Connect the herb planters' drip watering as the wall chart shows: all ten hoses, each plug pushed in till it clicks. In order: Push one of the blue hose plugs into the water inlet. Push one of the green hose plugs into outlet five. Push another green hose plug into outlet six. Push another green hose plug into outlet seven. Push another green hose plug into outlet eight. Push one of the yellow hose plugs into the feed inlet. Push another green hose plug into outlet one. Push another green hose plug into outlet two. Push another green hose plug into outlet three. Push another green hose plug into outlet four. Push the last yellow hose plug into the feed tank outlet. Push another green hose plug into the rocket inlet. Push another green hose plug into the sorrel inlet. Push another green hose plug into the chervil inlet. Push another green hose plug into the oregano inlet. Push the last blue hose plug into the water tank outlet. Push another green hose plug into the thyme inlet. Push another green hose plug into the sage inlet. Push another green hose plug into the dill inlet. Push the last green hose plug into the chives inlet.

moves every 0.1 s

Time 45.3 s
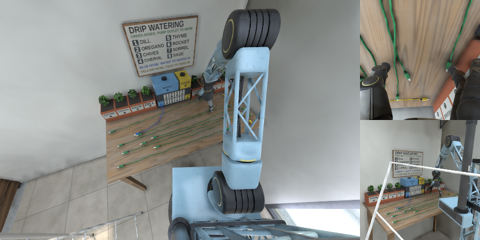C554 R556693433513597518458489590148t500413676i530621660m500584678r470618661e546536347 E498554

R494502508i500504496r500518483
Ri500505496
R494502509i500506494r500520480
R494503509r500523476
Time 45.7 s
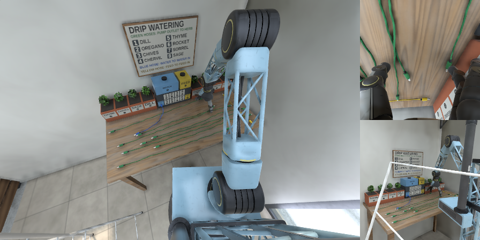C554 R556693433513597518459489590148t500413676i530621660m500584678r470617663e546536347 E498554

Ri500508493r500524475
R493503510i500509492r500525473
Ri500509492r500525473
R492502511i500510491r500523475
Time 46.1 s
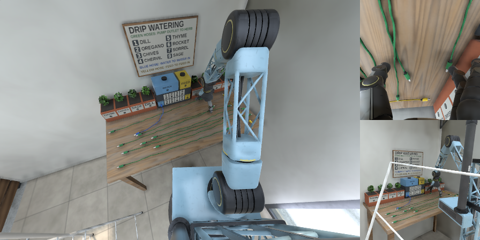C554 R556693433513597518459489590148t500413676i530621660m500584678r470618662e546536347 E498554

R492502512i500510490r500524475
Ri500509491r500524473
R491502513i500508493
Ri500509491r500526471
